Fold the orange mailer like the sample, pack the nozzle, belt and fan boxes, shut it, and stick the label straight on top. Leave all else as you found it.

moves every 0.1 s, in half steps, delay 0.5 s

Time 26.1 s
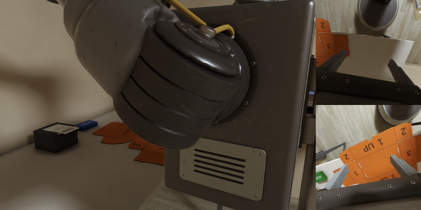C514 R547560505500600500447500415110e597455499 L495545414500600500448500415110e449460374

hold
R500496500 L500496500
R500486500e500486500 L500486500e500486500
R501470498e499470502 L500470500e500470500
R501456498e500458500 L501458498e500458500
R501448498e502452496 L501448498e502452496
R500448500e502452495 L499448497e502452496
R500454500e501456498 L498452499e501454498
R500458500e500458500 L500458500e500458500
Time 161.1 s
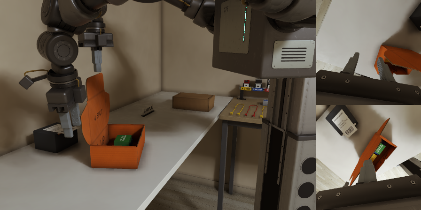C514 R448524474500600500575500566000e481437524 L445555409501597522506478597048e496467366

R553528499
R557544499e493516510
R557562499e489528506
R547580499e483542499
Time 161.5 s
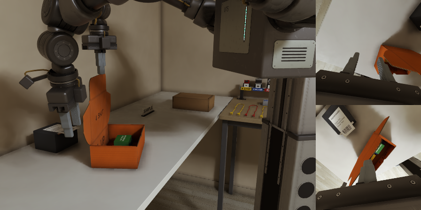C514 R454525474499600500575501566000e481437526 L445555409501597522506478597048e496467366

R531582499
R515576500
R504566500
R497544501
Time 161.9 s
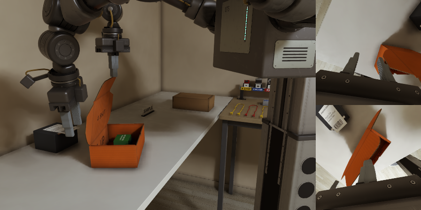C514 R466531473499600500575501566000e480439528 L446555409501597522506478597048e496467366

R497516501500498500500
R503466508496488500500
R509430519493476501500
R508430547491470500500
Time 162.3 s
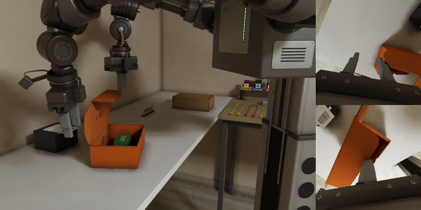C514 R469546473500600500575500566000e477448527 L445555409501597522506478597048e496467366

R504454576491468500500e526464595
R496480594490468502500
R490496601492468503540
R484508600492470503540
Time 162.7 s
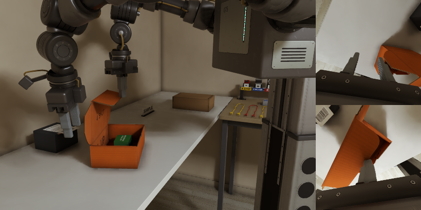C514 R470541474500600497569502572000e478445531 L445555409501597522506478597048e496467366

R475514596492470503540
R465522589491470505532
R456530585491470505500e529528572 L502500501
R448540578493468506500 L500502509
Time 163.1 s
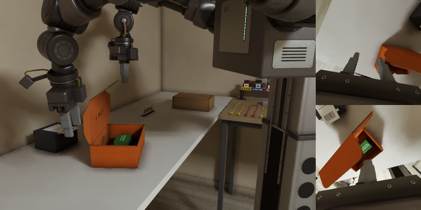C514 R470535492499600491551508586001e484442553 L445555409501597522506478597048e496466366

R445550565492468508500e513546545 L500502515
R448568538492470508500e496566524 L500502520
R455576513492472508500 L502500521501500498500
R472556499496480505500 L501500513
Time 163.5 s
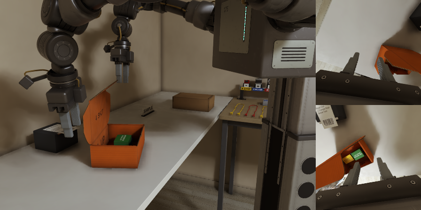C514 R463540511499599484531515594048e490447572 L445555409501597522506478597048e496467366

hold
hold
hold
hold
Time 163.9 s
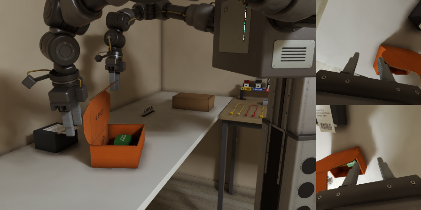C514 R453553520499598478510521597048e490459577 L445555413501597522505478597048e496467368

hold
R499500493 L502500514
R499500487 L507500523
R505500485 L512500523
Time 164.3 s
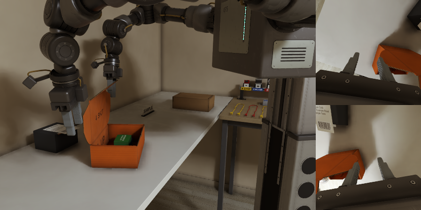C514 R451555519499598478506522597048e489460576 L445555413502597523505477597048e495467369

R510500487 L514500513
R519500491 L523500508
R528502491497500501500 L530502507500500500500
R541504487 L540504509
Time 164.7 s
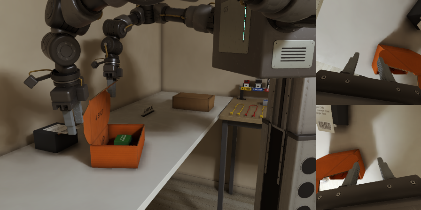C514 R451555518499598478506522597048e489460576 L446555417502597523506477597048e495467370

R549506484 L549506513
R553508473 L556508522
R551510464 L554510531
R544508454 L548510541
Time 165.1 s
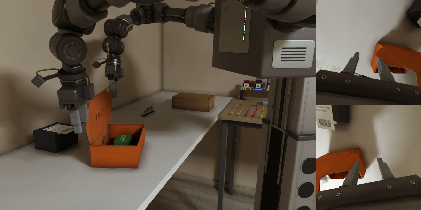C514 R456556517499597478506522597047e489461577 L451555417501598522505478597047e496467367

R534508447 L537508549
R520506439e471496452 L524506559e490500533
R510504439 L513504560
R501502459 L506502540
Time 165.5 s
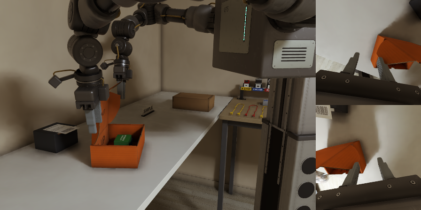C514 R465557512498597477506523597047e490462578 L460557421501598522505478597048e498468362

R498500490501502498500 L500502509500498500500
R489498541500516496500 L485498460499486497500
R474496583499530493500 L468496420499470493500
R452494595500538491500 L446494410500462491500
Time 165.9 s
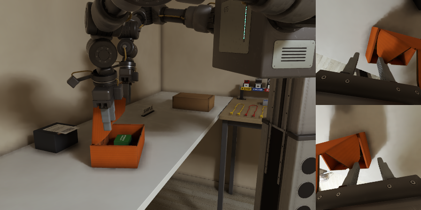C514 R470558501498597477506523597048e485462569 L466558432501598522505478597048e496469368

R438496582500544491518 L432496426500456489518
R453498547500564485500e512502518 L449498458500436485500
R481500518500586480500e504504506 L479500484498412479500
R497498501500600476500e501506503 L499500497497400477500
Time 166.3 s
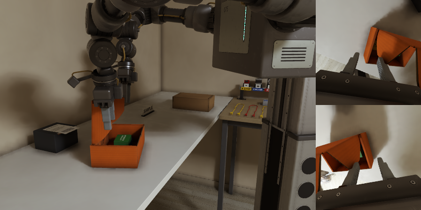C514 R467558507499597477517523596048e488462574 L463557426501598522495478597048e497469364

R505498498500604476500 L503498499499396478500
R503498499500604476500 L502498501499396478500
R497500497499596478500 L497498503499402478500e497502501
R480500485498570484500 L484500517499430482500
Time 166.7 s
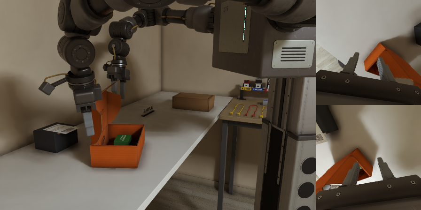C514 R458557518499597477559519579062e491463580 L453557416502597522451482585064e497471363

R465496471500540491500 L468496532500460491500
R455496463501522494500 L460496541500478496500
R457496464500518496500 L459494539500484496500
R473496477 L473496525499490497500
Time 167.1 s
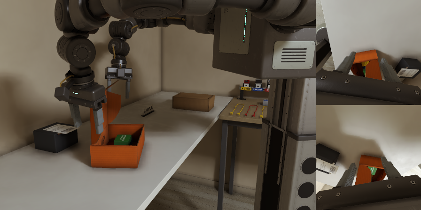C514 R459557518499597478598506519066e491466581 L453557416502597523405495530066e497475362

R491498491500504500500
hold
hold
hold
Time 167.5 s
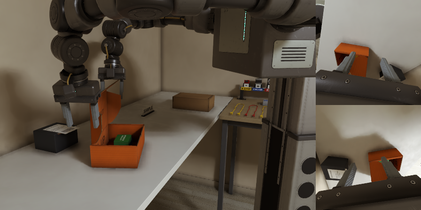C514 R450556511499597478600500496066e486466573 L446556423502597523400500508066e494475373

hold
R515500485 L518500514
R533500469e496494494 L535500531
R541498452500498500500 L542500543
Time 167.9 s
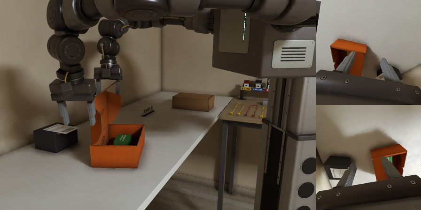C514 R449556510499597478600500494066e485466571 L445555425502597522400500506066e493475376

R534498443501492503500 L537498549501506503500
R522498435500480504500 L526500560500520504500
R510498437499468506500 L516500562501532507500e490488537
R507500455499462508500 L512500547501538507500e495486531
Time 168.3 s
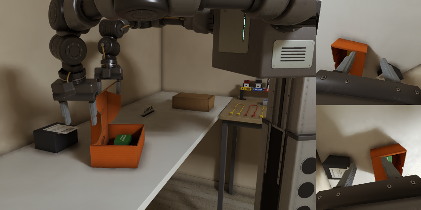C514 R452556507499597478600500494066e485466571 L448556427502597522400500506066e493475374

R509502475500462509482 L513502525500538509482
R517512492499476506500 L516516507500522515500
R521518498 L517526497501504522490
R528532501e500516504 L521542492501494527500
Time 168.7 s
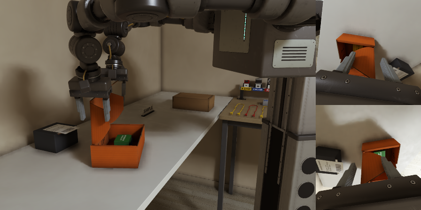C514 R457555495499598478600503508066e481465563 L454556439501597522402497518066e493475379

R529538500 L522548494501492531500
R526540501 L523552497503492534500
R523540503 L519550495504492537500
R517536505501500498500 L510546493504492537500
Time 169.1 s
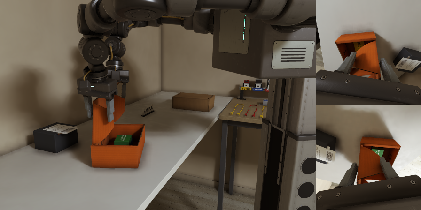C514 R460557492498597477596508525048e480467561 L457558442495597522407487534051e493476377

R511530505 L500540489503492534500
R505520504 L496530489501494522500
R501502503501502498500 L495522491
R499462508506508496500 L494516493
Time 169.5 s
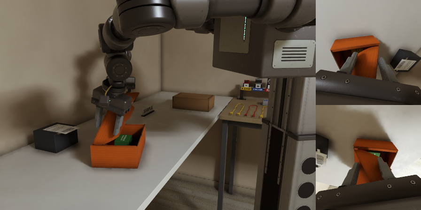C514 R465565492498597477596508525048e480471562 L461568440470593523411464529057e496485368

R499422508511516494527
R509410491517522492500e494422464
R521422468519524491500
R532452438519524491500
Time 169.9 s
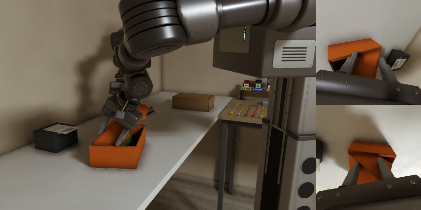C514 R467568493499597478597507525048e480474562 L462573439453585524418448525057e498492363

R540484419517522492500
R541512413516520494500
R535526417513518495500
R519522447509512495500
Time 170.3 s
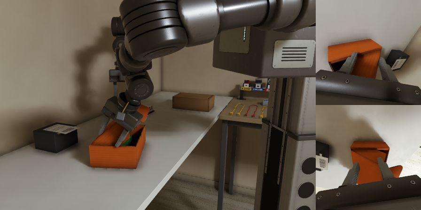C514 R469553491501599487599501512048e479461555 L462573439453585524418448525057e498492363

R507510479
hold
R498502504500500500500
hold
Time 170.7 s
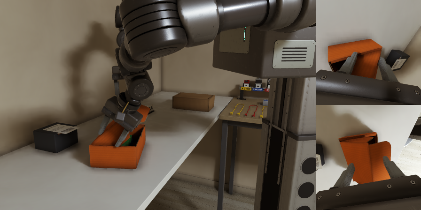C514 R477553475504600498600496497075e474460532 L462573439453585524418448525057e498492363

R499516497500502500500e500506491
R501542494500506500500e497524488
R498556495500506500500
R491552496
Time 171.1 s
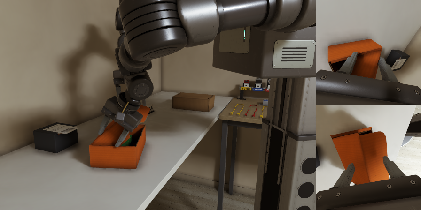C514 R478554472505600500600495494075e474461528 L462573439453585524418448525057e498492363

R480542500
R475538502500500504500
R472534503501500507500
R471526502501500512500
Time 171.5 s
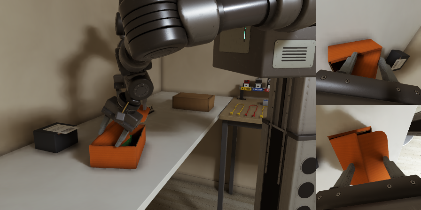C514 R478561471505600500599495491075e473465526 L462573439453585524418448525057e498493363

R475524502501502518500
R487524501500502524500
R500524500501500527512
R507522499501500527500
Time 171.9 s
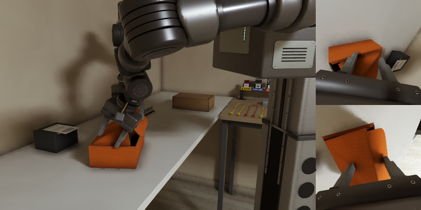C514 R475568471503600500600497491075e473471525 L462573439454586523418449525055e498492364

R514518498502500521500
R523512497
R525512498
R523516497e501508483
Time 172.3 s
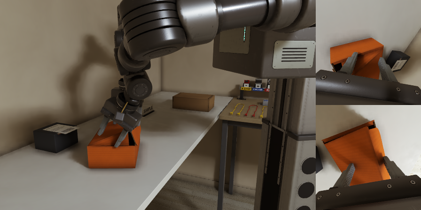C514 R472572472488599501599512491081e472473522 L462573439454586523417449525056e498492364

R521522498
R516524498
R512524499
R504520500
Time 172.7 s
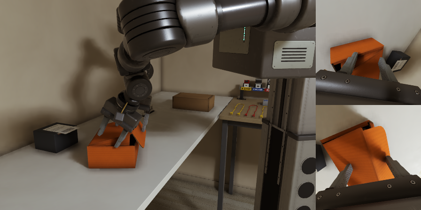C514 R477576471479598502597521491088e473476518 L462574439454586523417449525056e498492364

R502516501
hold
hold
hold
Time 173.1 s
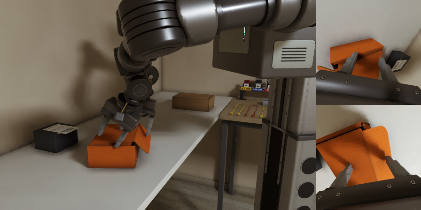C514 R479579471479598502597522491088e473479515 L462574439454586523417449525056e498492364

R499468497499492487500 L498510499
R496426494499486478487 L499514497
R488398482499488473500 L499514497
R487404470500496471500e503426517
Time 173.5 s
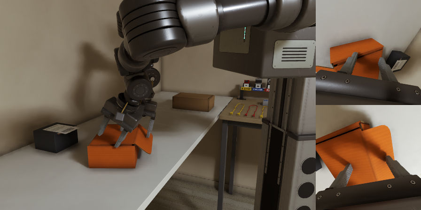C514 R479580471477597502597523491088e473479515 L462574439454586523418449525056e498492364

R482426461500500471500e506446496
R483450460501500474500
R488474473498500484500
R494492489499500493500
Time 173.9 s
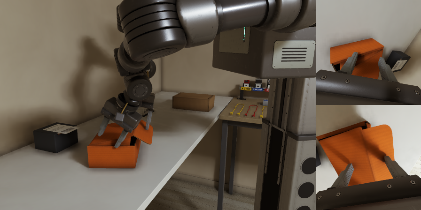C514 R479568470488599501599512498075e473470520 L462574439454586523417449525055e498493363

R497500501
hold
hold
R510518498500500515500
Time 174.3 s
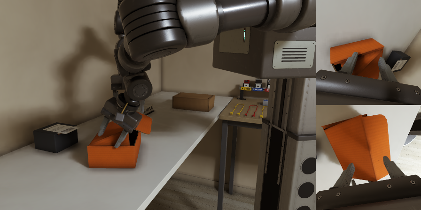C514 R476556462505600500600495498075e474462518 L462574439454586524417449525055e498493363

R522534499501500531500
R529542500500500539500
R524542500501500538500
R509542500500500529500
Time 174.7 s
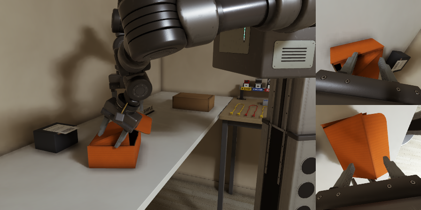C514 R476556463505600500600495498075e474462518 L462574439454586523417449525055e498493363

R494540499500500520500
R482532501501500513500
R478520501500500509500
R476504500501500498500
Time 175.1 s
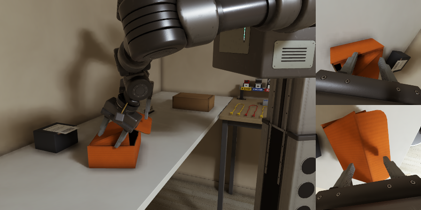C514 R481564463481598501598519498075e474466511 L462574439454586523417449525055e498493363

R474490499499500487500
R474482499500500480500e495478537
R476480500499500478500
R483486499
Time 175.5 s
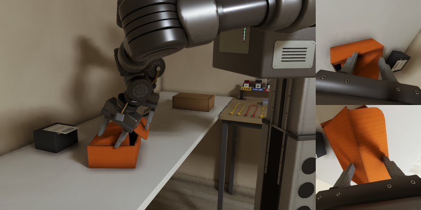C514 R479570462470595501595530498076e474471506 L462574439454586523417449525055e498493363

hold
hold
hold
R485506500499500493500
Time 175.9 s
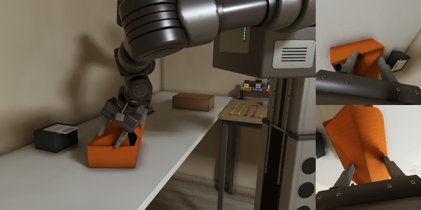C514 R475567463482598501598518498076e474469512 L462574439454586523417449525055e498493363

R471514500499500487500
R463520499499500482500
R465522500500500485500
R478522499500500496500
R491518500501500507500
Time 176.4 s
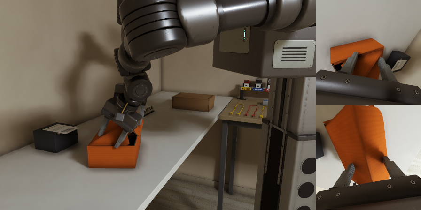C514 R474567463484599501599516498076e473468514 L462574439454586523417449525055e498493363

R498512499500500509500
hold
hold
hold
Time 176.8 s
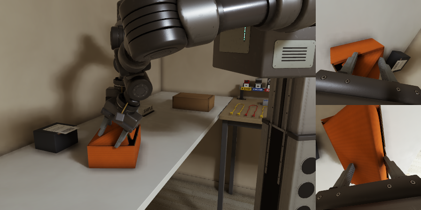C514 R468570463495600500600505498076e473472515 L462574439454586523417449525055e498493363

R503514499499500513512
R512522499500500524500
R522520499500500520500
R529514500
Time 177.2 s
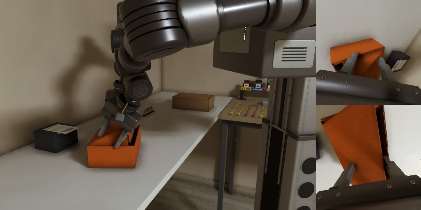C514 R468572463491600501600509498076e473472515 L462574439454586523417449525055e498493363

R527514499
R524520500
R520524500
R513526499e501514492
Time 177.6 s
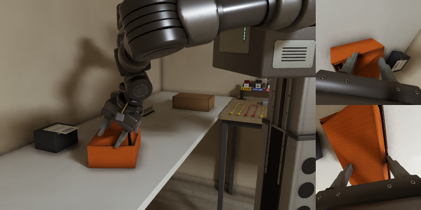C514 R471574463479598501598521498088e473475512 L462574439454586523417449525055e498493363

R509524500
R503518499
R503512499
hold
